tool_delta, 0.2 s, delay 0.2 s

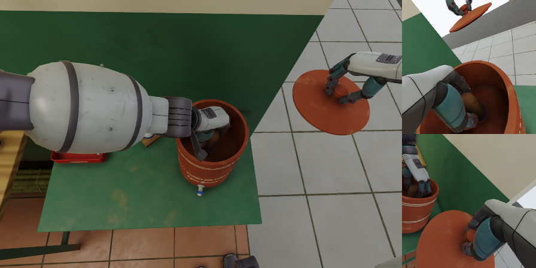R 404 497 360, -4 100 4, -66 -6 75, 19, tips 20 37 153, 29 78 154, 5 75 154. L 61 652 291, 0 100 -1, -77 -1 -64, 43, tips 21 -25 153, 30 -89 155, 5 -86 154. Camera 925, 4 91 42, 100 -4 0

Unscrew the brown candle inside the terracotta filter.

R501500497500500500485t501514496i500489497m500495498 L500502500500499433485t504469492i499522494m501511496
